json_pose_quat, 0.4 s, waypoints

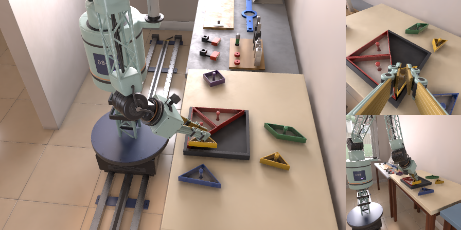R 554 491 95, -36 62 -70, 86 51 0, 14. Camera 1414 556 1015, -71 -14 -69, -16 99 -4
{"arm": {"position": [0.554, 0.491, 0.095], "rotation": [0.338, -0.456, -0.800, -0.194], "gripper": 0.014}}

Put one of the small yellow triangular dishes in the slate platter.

{"arm": {"position": [0.555, 0.490, 0.086], "rotation": [0.338, -0.457, -0.800, -0.194], "gripper": 0.000}}
